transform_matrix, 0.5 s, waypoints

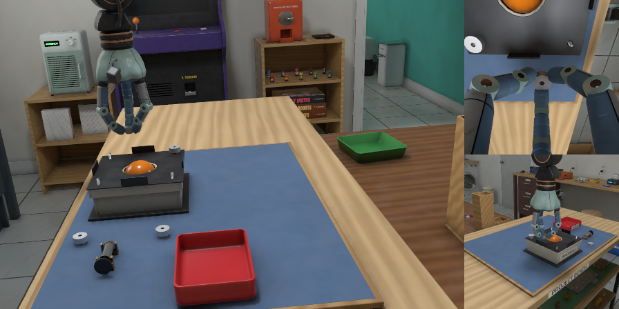R 429 125 122, 0 0 -100, -88 48 0, 16, tips 0 -15 146, 14 8 147, -14 8 147. Base. Camera 583 -799 388, 4 94 -35, 100 -7 -6
matrix: -0.481 -0.876 -0.003 0.429 -0.876 0.481 -0.001 0.125 0.002 0.002 -1.000 0.122; gripper: 0.016; thumb: 0.000 -0.015 0.146; index: 0.014 0.008 0.147; middle: -0.014 0.008 0.147
base: 0.000 0.000 0.000

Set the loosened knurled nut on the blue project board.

matrix: -0.983 -0.185 -0.001 0.501 -0.185 0.983 0.006 0.182 0.000 0.006 -1.000 0.122; gripper: 0.001; thumb: 0.000 -0.006 0.143; index: 0.004 0.003 0.141; middle: -0.003 0.001 0.141
